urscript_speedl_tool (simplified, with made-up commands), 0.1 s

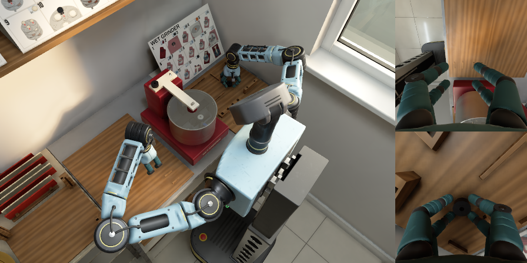R 184 1281 1090, 0 100 0, -100 0 -1, 25, tips 18 -21 131, 19 20 131, -19 20 131, -19 -20 131. L -177 1042 495, 0 100 0, -72 0 70, 43, tips 19 30 131, 19 -29 131, -19 -29 131, -19 29 131. Base. Camera 1311, 1 85 52, 100 -1 0

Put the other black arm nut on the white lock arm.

right: speedl(in_tool([0.004, 0.000, 0.001, 0.00, 0.00, 0.00]), a=5)
right: rq_move(194)
right: set_thumb([0.000, 0.000, 0.000])
right: set_index([0.000, 0.000, 0.000])
right: set_middle([0.000, 0.000, 0.000])
right: set_ring([0.000, 0.000, 0.000])
left: speedl(in_tool([0.000, 0.000, 0.000, 0.00, 0.00, 0.00]), a=5)
left: rq_move(158)
left: set_thumb([0.000, 0.000, 0.000])
left: set_index([0.000, 0.000, 0.000])
left: set_middle([0.000, 0.000, 0.000])
left: set_ring([0.000, 0.000, 0.000])
set_base([0.000, 0.000, 0.00])
